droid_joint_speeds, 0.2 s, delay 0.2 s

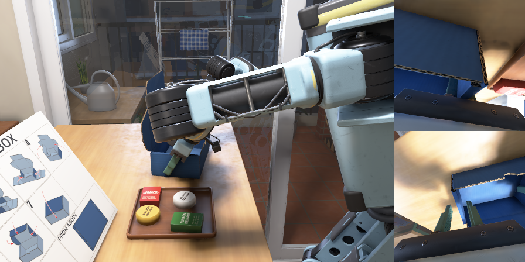R joints 66 27 -54 111 40 -97 47, 502 -113 89, 36 9 -93, -22 97 1, 34. L joints 96 25 -105 105 41 -80 104, 506 102 25, 50 12 -86, -22 98 1, 9. Torso joints 461. Base. Camera 87 892 496, 36 -86 -37, -93 -38 -1

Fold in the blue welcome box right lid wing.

[-0.04, -0.01, -0.03, -0.07, -0.06, 0.09, -0.02, 0.69, 0.00, 0.00, 0.00, 0.00, 0.00, 0.00, 0.00, 0.96, 0.000, 0.000, 0.000, 0.00]
